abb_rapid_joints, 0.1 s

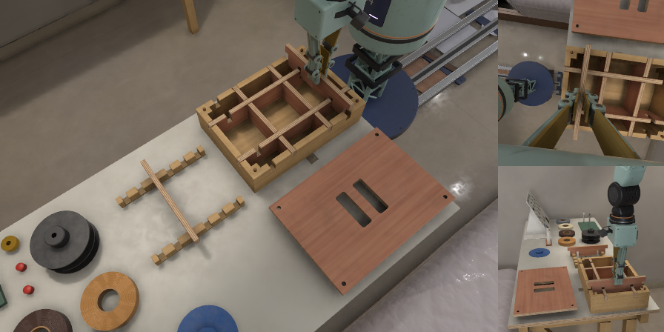R joints -20 29 136 0 15 -71, 522 175 940, 0 0 -100, 100 0 0, 11. Torso joints 147. Camera 997 595 1659, -24 -39 -89, -81 59 -4
MoveAbsJ [-19.6,29.2,135.7,0.2,15.2,-70.7], vmax, fine, tool0;
g_MoveTo 10.8;
Set_torso [146.8];

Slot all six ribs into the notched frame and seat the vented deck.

MoveAbsJ [-19.6,29.7,135.9,0.1,14.5,-70.7], vmax, fine, tool0;
g_MoveTo 0.2;
